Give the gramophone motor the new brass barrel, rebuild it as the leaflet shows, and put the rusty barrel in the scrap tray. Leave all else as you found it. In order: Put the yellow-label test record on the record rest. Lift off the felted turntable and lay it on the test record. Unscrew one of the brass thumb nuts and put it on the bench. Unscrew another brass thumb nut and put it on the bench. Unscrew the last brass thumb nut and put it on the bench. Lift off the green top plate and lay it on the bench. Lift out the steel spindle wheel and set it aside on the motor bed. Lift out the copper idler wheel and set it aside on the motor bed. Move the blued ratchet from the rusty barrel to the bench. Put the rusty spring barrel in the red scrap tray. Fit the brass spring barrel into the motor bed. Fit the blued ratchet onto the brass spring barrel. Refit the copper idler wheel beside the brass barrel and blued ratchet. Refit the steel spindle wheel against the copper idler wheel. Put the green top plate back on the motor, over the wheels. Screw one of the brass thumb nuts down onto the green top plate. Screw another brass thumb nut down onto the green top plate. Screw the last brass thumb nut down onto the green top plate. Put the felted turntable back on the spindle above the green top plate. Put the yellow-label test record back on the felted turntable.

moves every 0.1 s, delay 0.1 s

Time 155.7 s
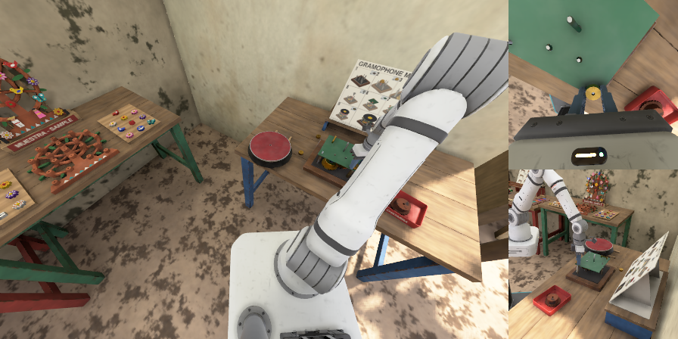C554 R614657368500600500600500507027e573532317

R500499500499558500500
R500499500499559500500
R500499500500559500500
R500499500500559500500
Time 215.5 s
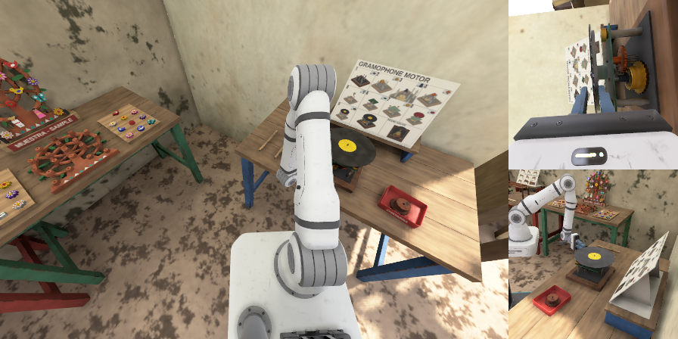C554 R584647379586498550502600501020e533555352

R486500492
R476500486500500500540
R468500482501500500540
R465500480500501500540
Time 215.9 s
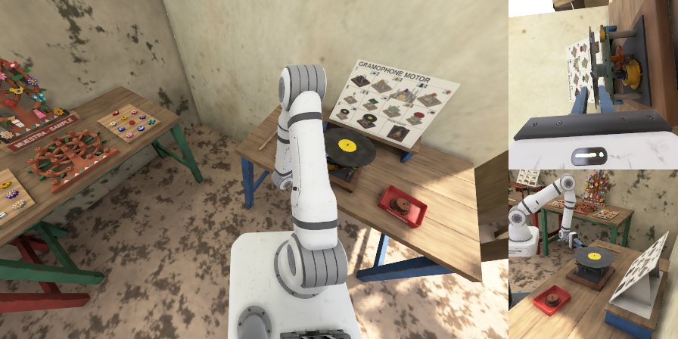C554 R579647376586498550502600501020e528555351

R464500479500501500540
R469499482500500500536
R477500487500500500500
R487500493
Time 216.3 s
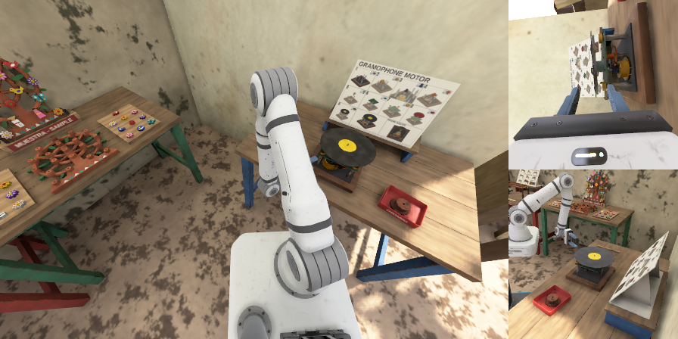C554 R564647367586498550502600501057e511556348

R495500497
hold
hold
hold
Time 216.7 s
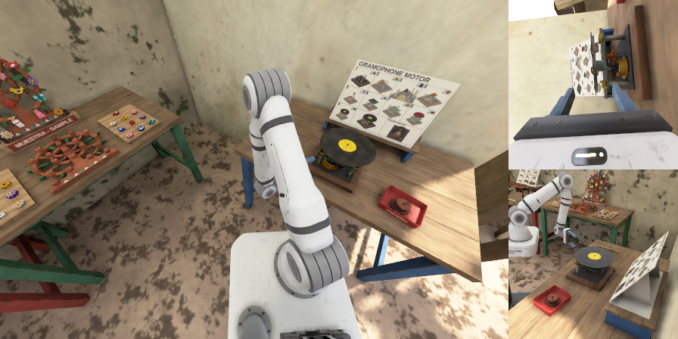C554 R562647366587498550502600501070e507556347

hold
hold
hold
hold
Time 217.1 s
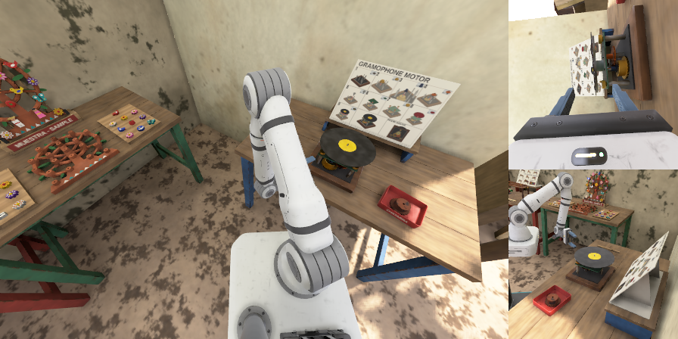C554 R562647366587498550502600501070e507556347

hold
hold
hold
hold
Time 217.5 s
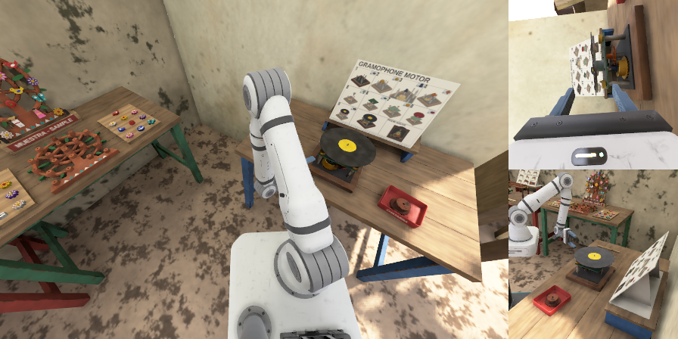C554 R562647366587498550502600501070e507556347

done
